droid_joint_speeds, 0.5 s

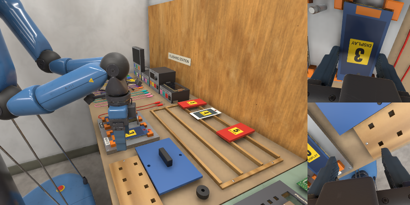R joints 28 -7 120 0 -112 0, 343 -359 77, 0 0 -100, -48 -88 0, 76. L joints -45 23 73 0 -96 -143, 432 -133 31, 0 0 -100, 13 99 0, 65. Torso joints 688. Base. Camera 196 -800 405, 46 78 -42, 85 -52 -2

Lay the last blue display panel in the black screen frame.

[0.00, 0.00, 0.00, 0.00, 0.00, 0.00, 0.19, 0.00, 0.01, -0.08, 0.00, 0.07, 0.00, 0.36, 0.000, 0.000, 0.000, 0.000]
